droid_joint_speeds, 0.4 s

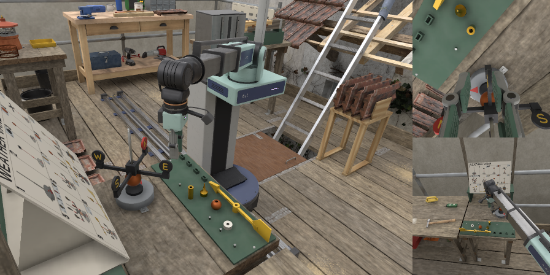R joints 56 98 153 153 1 -98 -99, 472 -631 960, 1 0 -100, 68 -73 1, 29. Torso joints 591. Base. Camera 1090 -981 1424, -69 51 -51, 57 82 5

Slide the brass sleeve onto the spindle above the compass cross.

[-0.08, -0.24, -0.025, -0.025, -0.02, 0.23, 0.14, 0.65, 0.000, 0.000, 0.000, 0.000]
